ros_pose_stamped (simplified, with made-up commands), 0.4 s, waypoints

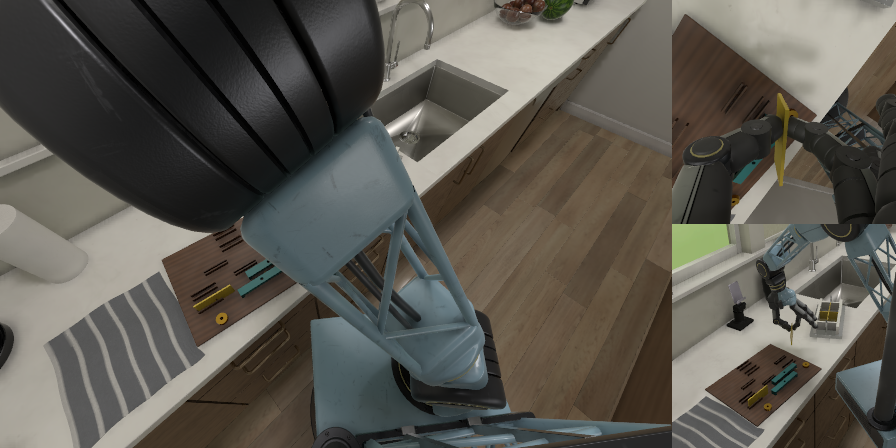R 489 277 1088, -10 -22 -97, -38 -89 24, 0, tips 0 -12 175, 30 98 176, 0 8 177, -30 100 175. Camera 11 195 1675, 55 -6 -83, -11 -99 0
pose: {position: {x: 0.4887, y: 0.2773, z: 1.0882}, orientation: {x: 0.973, y: -0.197, z: -0.029, w: 0.118}}
gripper: {position: 0.0000}
thumb: {thumb_x: 0.0000, thumb_y: -0.0119, thumb_z: 0.1749}
index: {index_x: 0.0303, index_y: 0.0978, index_z: 0.1757}
middle: {middle_x: 0.0000, middle_y: 0.0084, middle_z: 0.1771}
ring: {ring_x: -0.0303, ring_y: 0.0997, ring_z: 0.1748}

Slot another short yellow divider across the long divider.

pose: {position: {x: 0.5660, y: 0.1780, z: 1.0896}, orientation: {x: 0.988, y: 0.105, z: 0.012, w: 0.114}}
thumb: {thumb_x: 0.0000, thumb_y: 0.0136, thumb_z: 0.1609}
index: {index_x: 0.0303, index_y: 0.0977, index_z: 0.1757}
middle: {middle_x: 0.0000, middle_y: -0.0306, middle_z: 0.1521}
ring: {ring_x: -0.0303, ring_y: 0.0995, ring_z: 0.1749}
